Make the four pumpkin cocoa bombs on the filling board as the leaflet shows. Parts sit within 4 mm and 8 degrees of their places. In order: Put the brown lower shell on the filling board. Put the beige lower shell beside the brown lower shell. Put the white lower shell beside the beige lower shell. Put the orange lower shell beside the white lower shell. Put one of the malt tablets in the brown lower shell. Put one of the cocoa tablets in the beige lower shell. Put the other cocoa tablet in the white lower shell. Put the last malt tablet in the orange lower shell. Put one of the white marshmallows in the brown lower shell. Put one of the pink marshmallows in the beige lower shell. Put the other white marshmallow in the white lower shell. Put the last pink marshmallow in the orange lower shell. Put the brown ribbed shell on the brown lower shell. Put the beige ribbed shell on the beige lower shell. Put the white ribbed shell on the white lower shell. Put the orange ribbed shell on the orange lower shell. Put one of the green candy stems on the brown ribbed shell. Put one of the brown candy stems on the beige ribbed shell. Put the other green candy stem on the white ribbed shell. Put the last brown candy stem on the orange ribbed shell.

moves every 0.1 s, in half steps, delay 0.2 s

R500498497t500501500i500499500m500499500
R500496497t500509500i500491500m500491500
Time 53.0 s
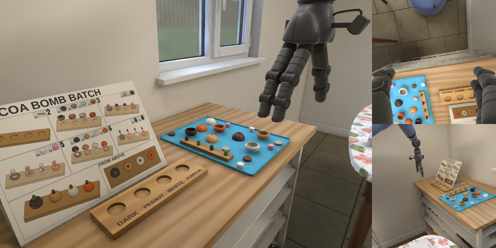C522 R561530363500600499419499442152t500408677i515590678m485590678e660409392

R500494497t500512500i500488500m500488500
R499492496t500511499i500489499m500489499
Rt500508499i500490499m500490499
Rt500507500i500489500m500489500
Rt500506500i500488500m500488500
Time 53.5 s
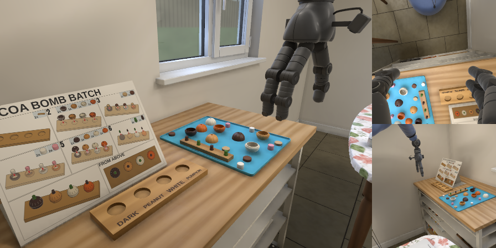C522 R561530363500600499419499442134t500421677i515577678m485577678e661408392

Rt500506500i500488500m500488500
Rt500507500i500488500m500488500
Rt500508500i500488500m500488500
R499496496t500508500i500488500m500488500
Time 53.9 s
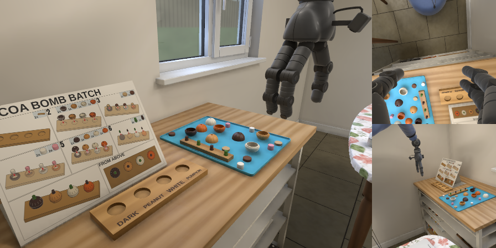C522 R561530363500600499419499442112t500429677i515563678m485563678e661408392

Rt500509500i500488500m500488500
Rt500509500i500488500m500488500
R499498496t500510500i500488500m500488500
Rt500510500i500495500m500495500
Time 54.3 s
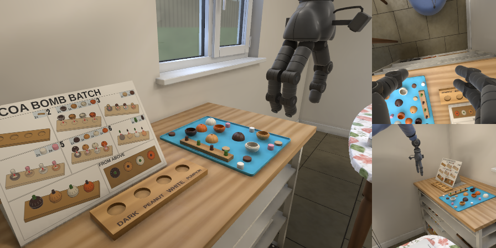C522 R561529363500600499419499442084t500440677i515547678m485547678e661408392

Rt500510500i500495500m500495500
Rt500511500
Rt500502500i500499500m500499500 B502501500
Rt500503500i500496500m500496500 B507503500
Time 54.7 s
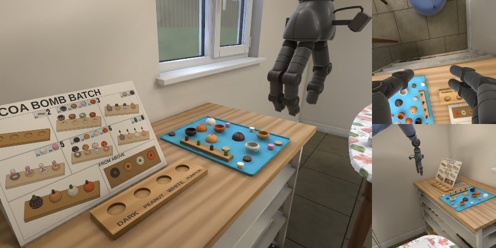C522 R561529362500600499419499442067t500451677i515540678m485540678e660408392

Rt500505500i500499500m500499500 B514506500
Rt500505500 B520508500
Rt500501500 B525511500
Rt500502500 B530513500
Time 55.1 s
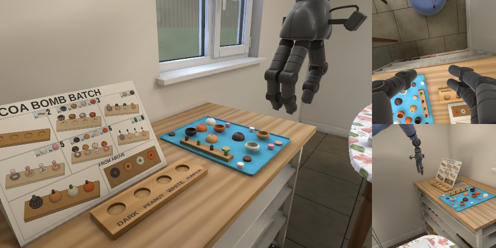C522 R557529365499600499419499442059t500457677i515538678m485538678e655408395

Rt500502500 B535515500
B539516500
B543518500
B545519500
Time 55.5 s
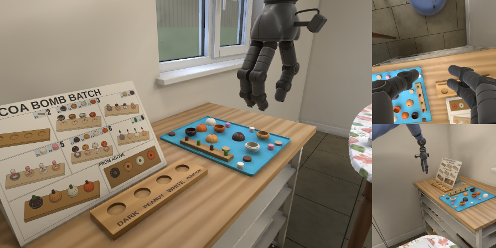C522 R542529374500600499419499442057t500459677i515538678m485538678e642408403

B547520500
B548521501
B548521501
B547520500
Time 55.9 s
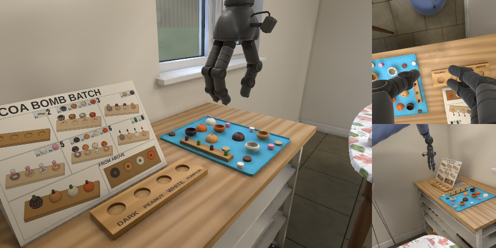C522 R526529384500600499419499442056t500459677i515538678m485538678e623408415

B546519500
B544518500
B541517500
B537516500
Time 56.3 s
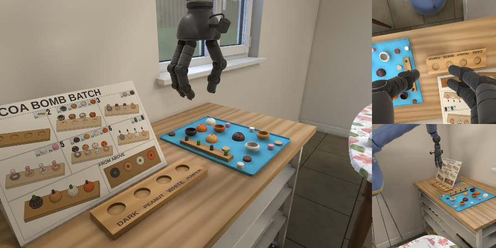C522 R507529395500600499419499442056t500459677i515538678m485538678e605408426

B532514501
B527512501
B521509500
B516506500
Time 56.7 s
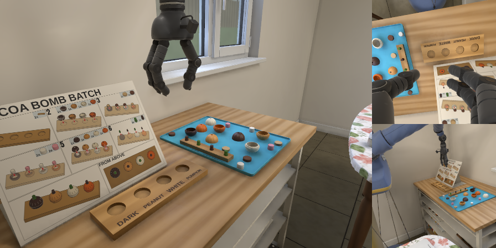C522 R493530404500600499419499442056t500459677i515538678m485538678e592408434

B510504500
hold
hold
hold
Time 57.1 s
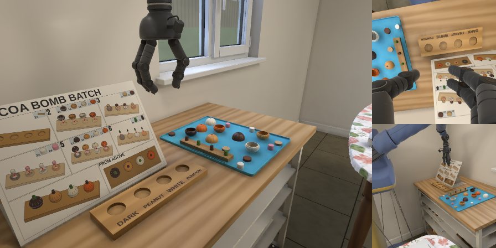C522 R488529407500600499419499442056t500459677i515538678m485538678e588408437

hold
hold
R502504516500502500500
R511508534500504500500
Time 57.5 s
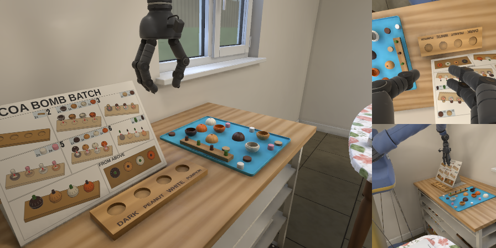C522 R488529407500600499419499442056t500459677i515538678m485538678e587408437

R520514558500508500500
R523520576500512500500
R526526589500514500500e532522528
R528528595502514499500
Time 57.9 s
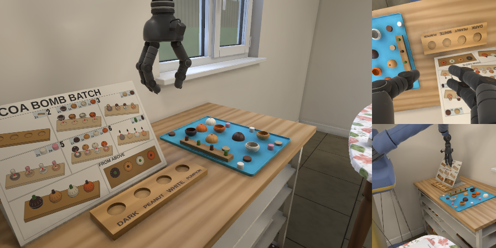C522 R491532417500600499416499445056t500460677i515538678m485538678e593411442

R528528595503514500500
R528532595503516500500
R527536593503516500500
R526538592502516499500e518532519
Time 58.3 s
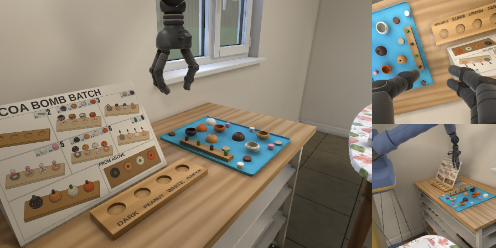C522 R497539438500600499411499455056t500460677i515538678m485538678e600416448

R526544589502516499500e513534517
R524550583503514500500e512542519
R520558568503512500500e509548518
R516558551503512500500e501548514
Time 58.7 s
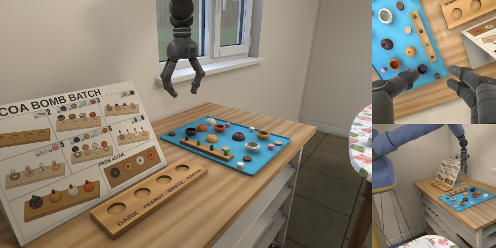C522 R503550460500600499406500467056t500460677i515538678m485538678e604424452

R509550528e497542510
R503534510501504502500e494530505
R500516500e494518502
Re496510501
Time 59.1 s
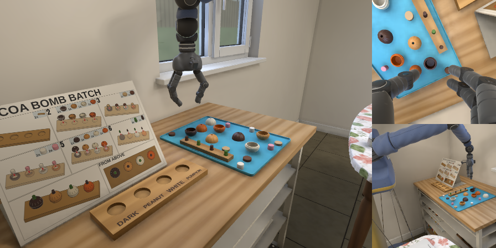C522 R505560468500600500404500472056t500460677i515538678m485538678e605431454

hold
hold
R503510500
R505526504
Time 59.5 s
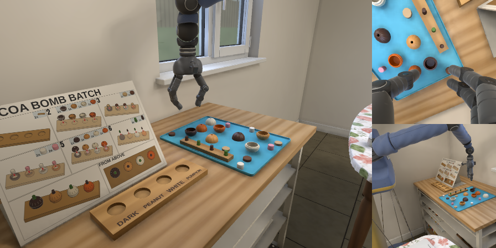C522 R505562468500600500404500473056t500460677i515538678m485538678e605431454

R509548505
R512562509
R510566510
R506560505e483542501
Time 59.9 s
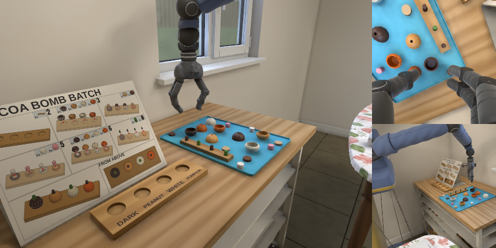C522 R507570470500600500404500473056t500460677i515538678m485538678e605438456

R503544500e487532500
R500528497
R500512497
hold
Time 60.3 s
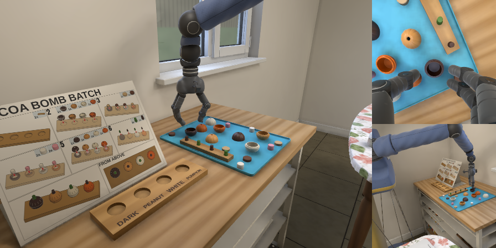C522 R508582471500600500404500473056t500460677i515538678m485538678e604444456

hold
R502508499
R502520499
R500528497
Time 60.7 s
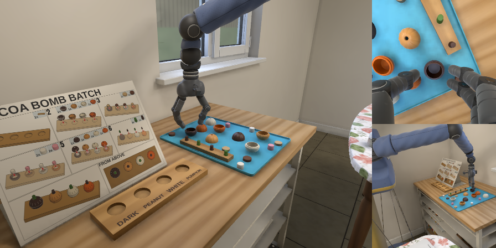C522 R508584471500600500404500473056t500460677i515538678m485538678e604445456

R499530498502500499500
R500522497
R500514497t500505500i500496500m500496500
R500506497i500495500m500495500
